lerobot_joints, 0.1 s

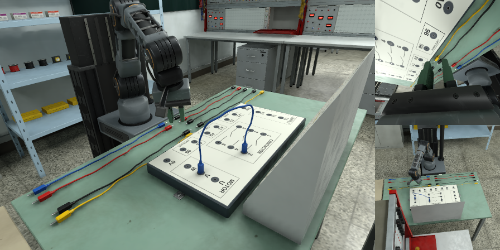R joints 24 21 89 10 81 24, 474 -147 145, -10 24 -97, -77 -63 -8, 22. Torso joints 341. Base. Camera 906 -589 431, -59 66 -46, 76 64 -5
{"j1.pos": 24.0, "j2.pos": 20.7, "j3.pos": 89.0, "j4.pos": 10.5, "j5.pos": 81.5, "j6.pos": 23.8, "grip.pos": 23, "t1.pos": 341.2, "forward.pos": 0.0, "left.pos": 0.0, "turn_left.pos": 0.0}

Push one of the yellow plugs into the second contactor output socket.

{"j1.pos": 25.7, "j2.pos": 20.4, "j3.pos": 93.0, "j4.pos": 15.3, "j5.pos": 82.4, "j6.pos": 27.2, "grip.pos": 23, "t1.pos": 341.2, "forward.pos": 0.0, "left.pos": 0.0, "turn_left.pos": 0.0}
